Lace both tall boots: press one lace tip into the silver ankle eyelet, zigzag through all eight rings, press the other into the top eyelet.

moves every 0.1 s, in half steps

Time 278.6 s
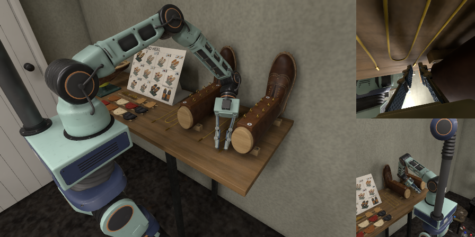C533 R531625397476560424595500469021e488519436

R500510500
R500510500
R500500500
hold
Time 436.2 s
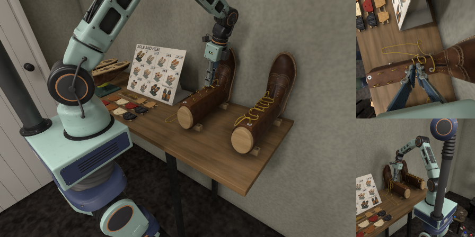C533 R528589465480597517565500576006e482478403

R511508490489500487500
R506508494482500479500
R502506499481500477500
R502506499483500481500
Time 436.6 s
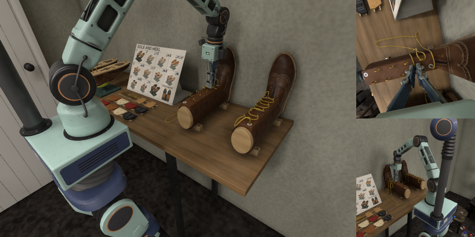C533 R529591463494600505565500576006e477476408

R504502499490500489500
R502500499497500497510
R502500499500500500507
hold
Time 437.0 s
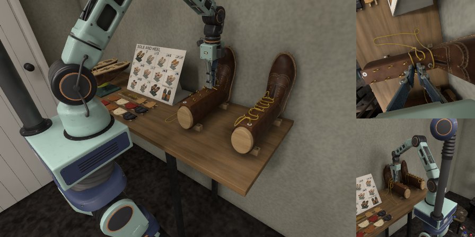C533 R529591464497600502565500576013e475476410

hold
R499498498
R497484499497502497500
R497468499496502495503
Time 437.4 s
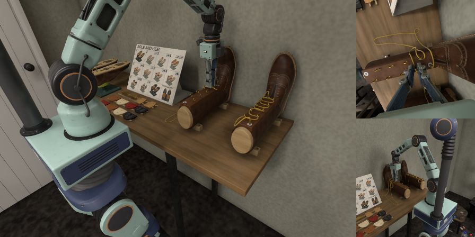C533 R529590464498600501566500575013e474475410

R506466494497500497500
R519478483
R529498475
R531512474
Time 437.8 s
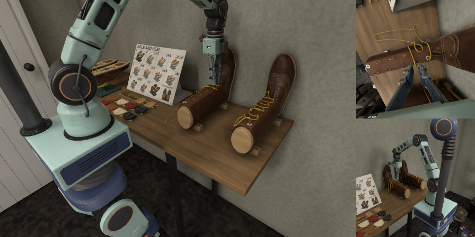C533 R533586460499600500566500575016e474474409

R518522485
R503528497
R495526504
R497522503
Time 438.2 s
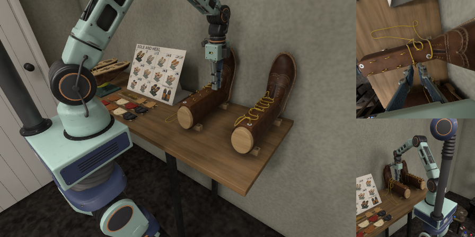C533 R535590459499600500566501575016e476476409

R498512501
hold
hold
hold
hold
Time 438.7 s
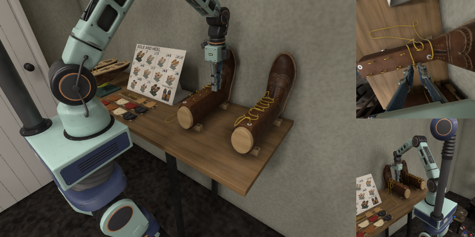C533 R534592459499600500566500576016e477477409

R500500500500500500484
hold
hold
hold
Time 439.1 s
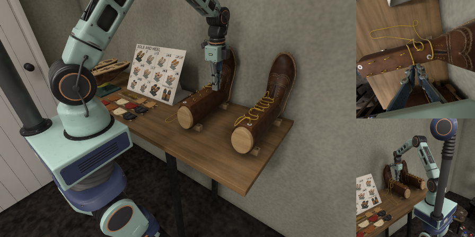C533 R534592459499600500566500576006e477477409

hold
hold
R505498496
R515494488
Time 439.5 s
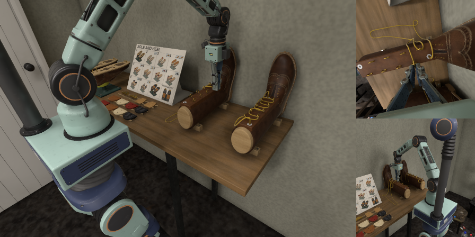C533 R535592458499600500566501576006e477477409

R524488477500504500500
R530482466500512500500
R531470455500534500500
R526458446500562500500
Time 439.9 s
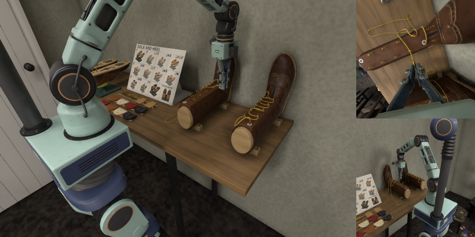C533 R541586450499600500579500562006e477476406

R522450441500582500500
R518446438500588500500
R518446438500588500500
R518446438500590500500
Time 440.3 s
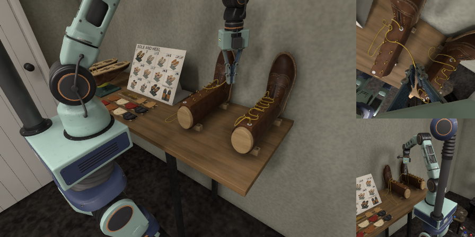C533 R546575437500600501600500499006e473470402

R519448440499586503500
R520448442499586503500
R517456452500574500500
R510470467500558500500
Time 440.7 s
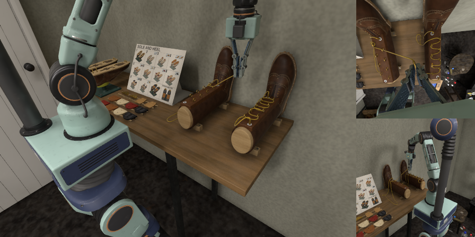C533 R550564425500600501582500443006e470468399

R501488485498548501500
R495504504498544501500
R486520522500554500500
R479532537500572500500
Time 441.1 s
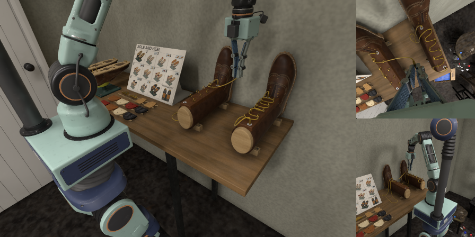C533 R548566427500600500553500415006e468467401

R474538545500584500500
R472540548500586500500e484508544
R472542548502588499500
R472542548502590499500
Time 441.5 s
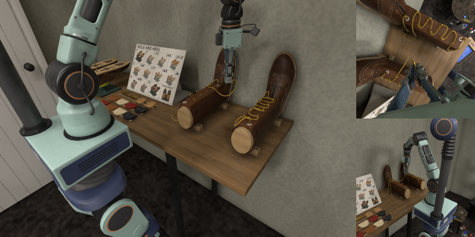C533 R542575437500600500490500401006e465469410

R472538546501588502500
R469536545501588502500
R466532548500572500500
R460526548500542500500
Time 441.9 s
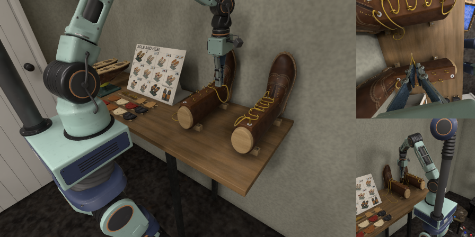C533 R534583448500600500438499422006e462472419

R453520546500516500500
R450514545502504499500
R455510539
R470506528
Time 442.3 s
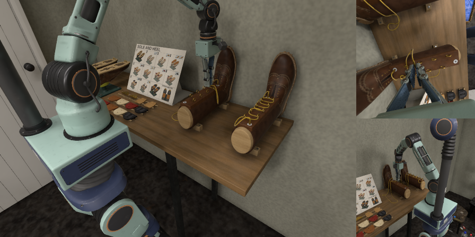C533 R525586457500600500435500424006e456472422

R483504517501500502500
R492502507
hold
hold
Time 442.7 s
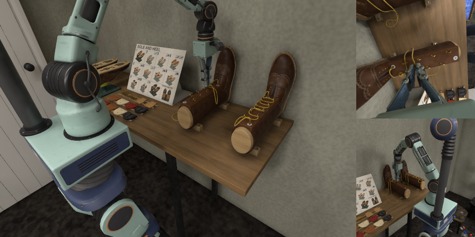C533 R523586458500600500434500424006e455472423

hold
hold
hold
hold
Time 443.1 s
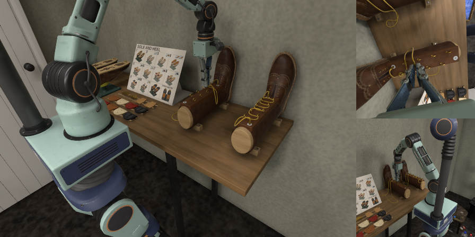C533 R523586458500600500434500424006e455472422

hold
hold
hold
R502510499
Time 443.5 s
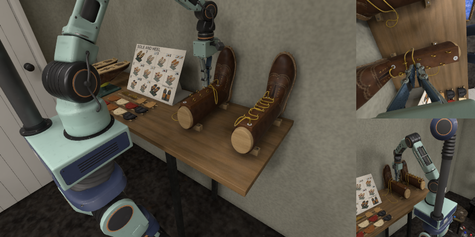C533 R523586458500600500435500424006e455472422

R502520499497500499500
R501526497
R501524497
hold
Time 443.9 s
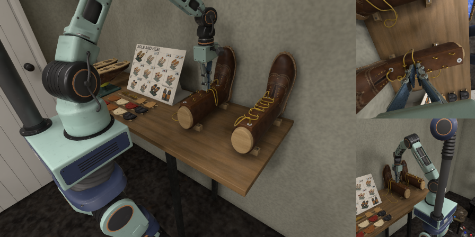C533 R523591457500600499435499424006e456473424

R502504499500500500510
R500500500500500500507
hold
hold
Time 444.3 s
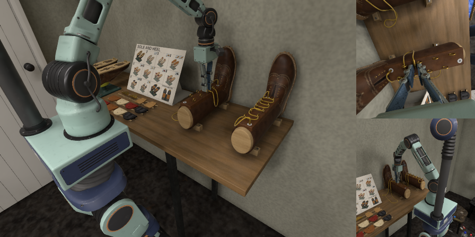C533 R523592457500600499435499424013e457474425

R500496500
R498478501
R498460501500500500503
R508464493
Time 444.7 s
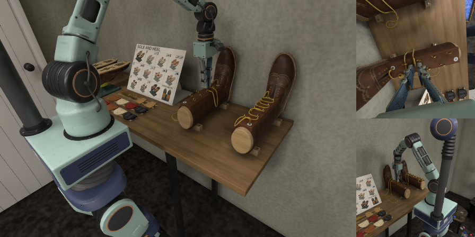C533 R523586457500600499435500424016e455472423

R520478484
R531496474
R532512472
R519526483
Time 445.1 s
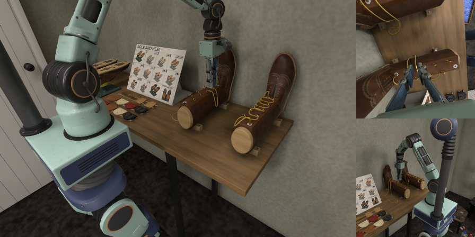C533 R530586452500600499434499424016e458472422

R504536499
R495534504
R497524503
R498512501
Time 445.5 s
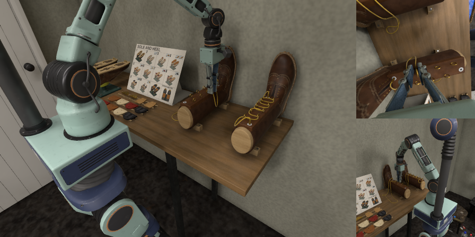C533 R529592453500600499435499424016e460475423

hold
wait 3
R500502500500500500484
hold
hold
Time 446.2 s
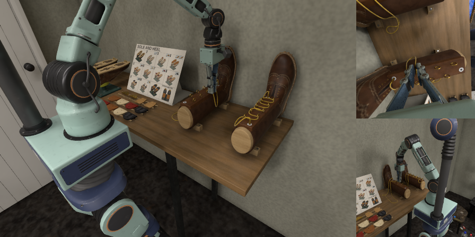C533 R529592453500600499435499424009e460475424

hold
hold
hold
R499496503497500497500
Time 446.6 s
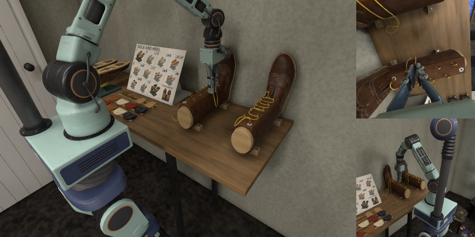C533 R529592453500600499435499424006e460475424

R499490504492500488500
R501484508484500480500
R500480511479500476500
R498482513480500479500
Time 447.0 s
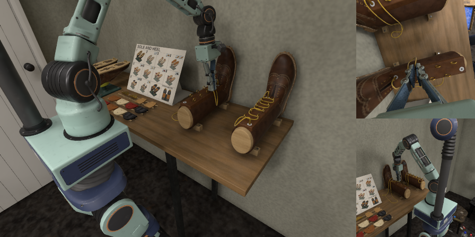C533 R529589454513599489435500424006e452474428

R493490515486500486500
R488498515493500492500
R484504514
R482508515
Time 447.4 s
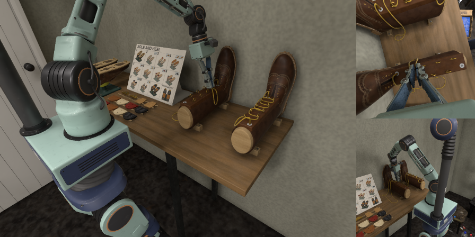C533 R527588457520596483435500424006e446476432

R483508517501500502500
R486508514507500508500
R490508508515500518500
R496508501521500522500
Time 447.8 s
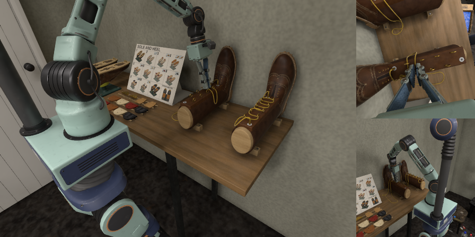C533 R523590460514598487435499424006e449475431

R499506503520500521500
R499504503514500514500
hold
R498500501501500502510
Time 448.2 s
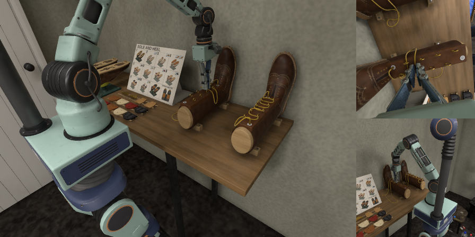C533 R523591460503600497435500424006e455474426

R498500501500500500507
hold
hold
R500492500501500502500
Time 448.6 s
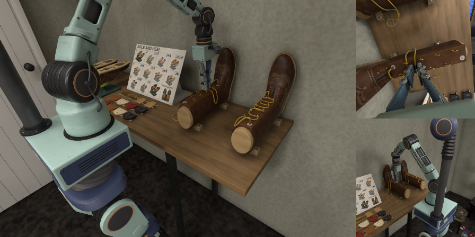C533 R523591460503600497435500424013e455474426

R503474497504500505500
R498466501506500504503
R487472511503500503500
R474488524
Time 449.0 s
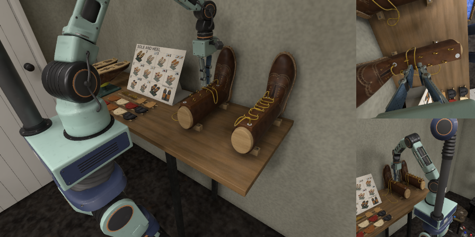C533 R522585461500600500435500424016e455472424

R468504528
R476518521
R492526507
R502528499
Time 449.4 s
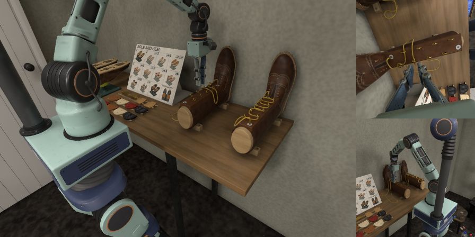C533 R517588466500600500435500424016e453473426

R503524497
R501516497
hold
R500502500
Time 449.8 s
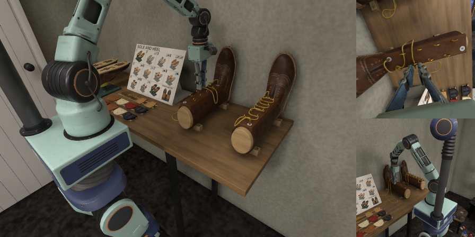C533 R518592465500600500435500424016e454474427

R500500500
hold
hold
R500500500500500500484
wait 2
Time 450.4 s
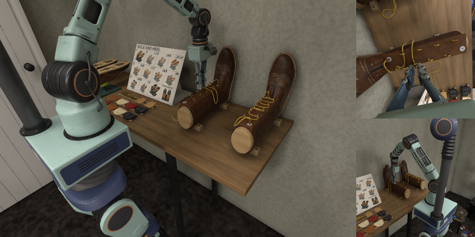C533 R518592465500600500435500424007e454474427

hold
hold
hold
R495498504
